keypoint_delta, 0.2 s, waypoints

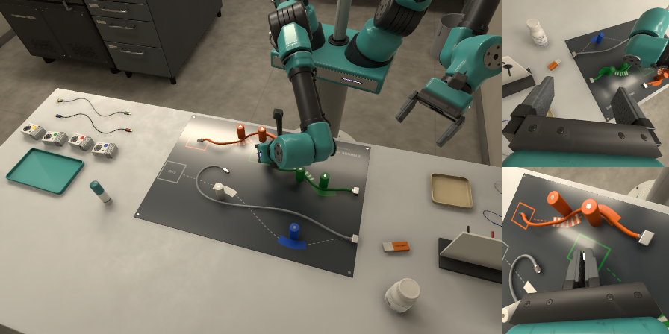R -13 758 618, -36 71 61, 93 19 33, 5. L 346 573 511, -62 60 -50, -62 1 78, 94. Camera 801, -6 80 59, 100 8 0

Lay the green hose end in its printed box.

R489500498524508506516506498 L500500500
